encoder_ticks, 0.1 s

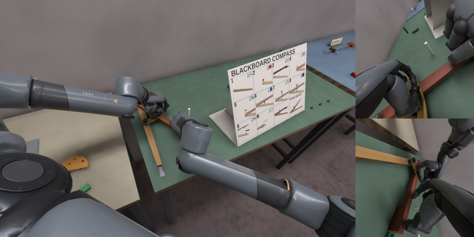R joints 50 17 -77 102 6 -64 23, 496 171 49, 53 -14 -84, 36 93 7, 36, tips 17 11 124, 27 82 125, 6 44 75, -13 40 67. L joints 48 93 -79 119 46 -27 51, 537 318 33, 0 0 -100, -96 27 0, 6, tips 16 -29 107, 25 -59 109, 6 -44 66, -13 -41 58. Torso joints 618. Base. Head 25 49. Camera 118 33 570, 60 28 -75, 42 -91 0
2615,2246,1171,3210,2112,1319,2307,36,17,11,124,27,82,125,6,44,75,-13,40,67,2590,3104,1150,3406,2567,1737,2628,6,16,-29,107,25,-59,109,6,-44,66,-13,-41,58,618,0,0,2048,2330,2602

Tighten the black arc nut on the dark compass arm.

2606,2247,1166,3195,2105,1336,2315,34,25,11,124,27,82,125,6,44,75,-13,41,67,2754,3102,1001,3374,2849,1817,2269,0,19,-38,103,24,-46,101,6,-45,64,-13,-42,57,618,0,0,2048,2330,2602
